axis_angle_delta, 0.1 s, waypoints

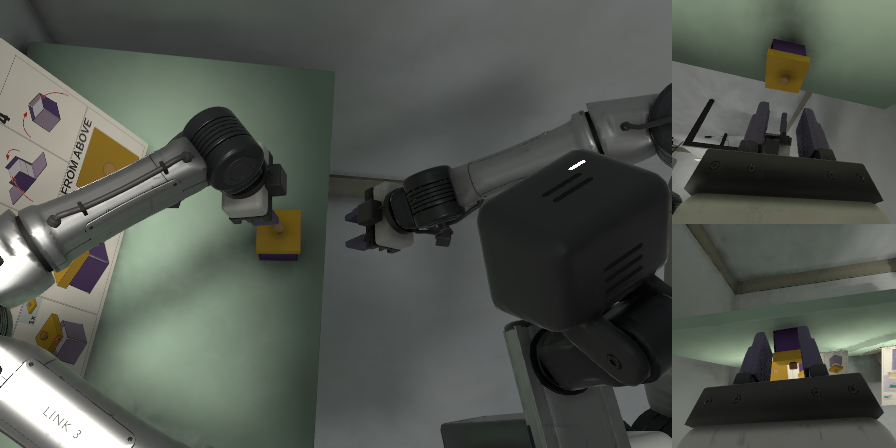R 431 35 849, 7 49 -87, -99 15 0, 35. L 454 184 959, -4 -26 -97, 99 -14 0, 36. Base. Camera 143 210 1740, 32 -15 -94, -16 -98 10

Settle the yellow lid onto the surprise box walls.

done
